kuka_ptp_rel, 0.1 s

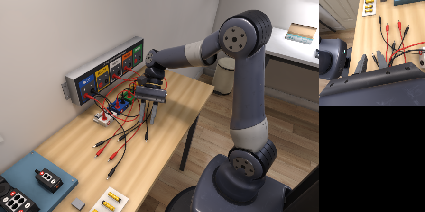R joints 13 29 90 33 87 49, 427 36 89, -22 61 -76, 95 32 -2, 30. Torso joints 361. Base. Camera 146 486 625, 35 -67 -66, -86 -51 7

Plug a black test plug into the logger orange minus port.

PTP_REL {A1 -0.54, A2 1.10, A3 -0.22, A4 -1.25, A5 -0.13, A6 -2.48}
